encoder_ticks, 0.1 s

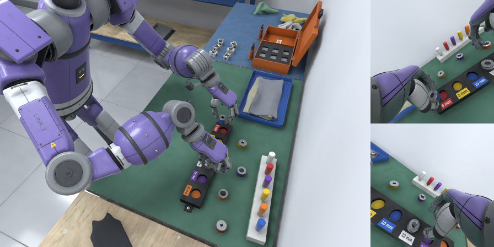R joints 75 31 -64 103 25 -82 61, 547 -71 68, 0 0 -100, 100 1 0, 42, tips 15 18 124, 24 75 126, 6 75 125, -10 41 66. L joints 49 25 -30 115 14 -90 37, 513 134 70, 0 0 -100, -100 -1 0, 23, tips 15 -29 124, 24 -66 125, 6 -68 125, -10 -43 55. Torso joints 437. Base. Camera 648 -516 731, -27 63 -73, 92 40 0
2905,2396,1317,3225,2335,1119,2745,42,15,18,124,24,75,126,6,75,125,-10,41,66,2601,2336,1707,3354,2205,1028,2465,23,15,-29,124,24,-66,125,6,-68,125,-10,-43,55,437,0,0,2048

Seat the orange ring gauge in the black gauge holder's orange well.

2909,2402,1323,3220,2344,1125,2735,42,15,18,124,24,75,125,7,75,125,-10,41,65,2601,2336,1707,3354,2205,1028,2465,8,16,-42,120,23,-61,124,6,-61,123,-10,-43,55,437,0,0,2048
